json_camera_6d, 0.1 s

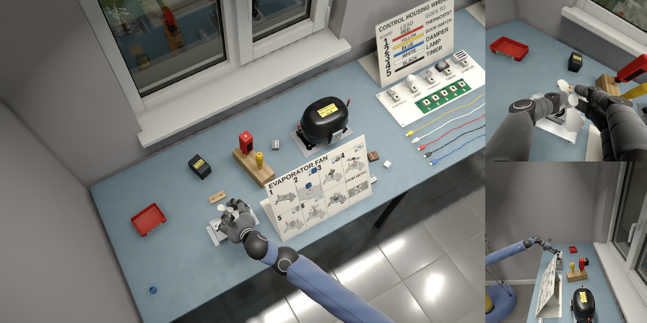R -54 186 1551, -38 -31 87, 66 -75 3, 10, tips 0 -8 174, 15 24 178, -15 26 179. Base. Camera 1642, -4 -44 -89
{"arm": {"position": [-0.054, 0.186, 1.551], "rotation": [-0.643, -0.587, -0.492, 0.663, -0.748, 0.026], "gripper": 0.010, "thumb": [0.000, -0.008, 0.174], "index": [0.015, 0.024, 0.178], "middle": [-0.015, 0.026, 0.179]}, "base": [0.000, 0.000, 0.000]}

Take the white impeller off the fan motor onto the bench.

{"arm": {"position": [-0.039, 0.211, 1.542], "rotation": [-0.649, -0.567, -0.507, 0.657, -0.754, 0.002], "gripper": 0.000, "thumb": [0.000, 0.009, 0.165], "index": [0.015, 0.024, 0.179], "middle": [-0.015, 0.004, 0.172]}, "base": [0.000, 0.000, 0.000]}
